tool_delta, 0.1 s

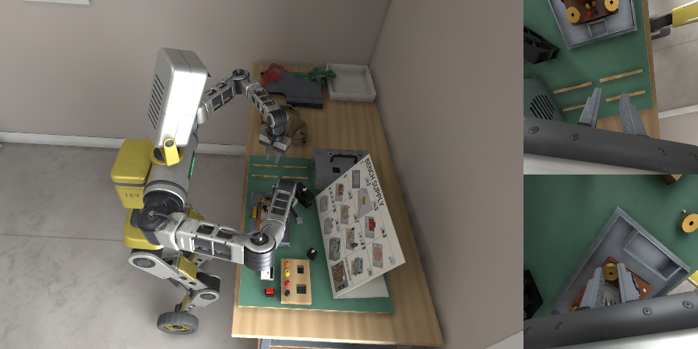R 128 1115 705, 0 100 0, -67 0 -74, 21. L 99 1024 950, -1 100 0, -87 0 49, 28. Base. Camera 1988, 4 76 64, 100 -5 0

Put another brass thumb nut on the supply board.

R500500500500500521495 L500500500 B500500500
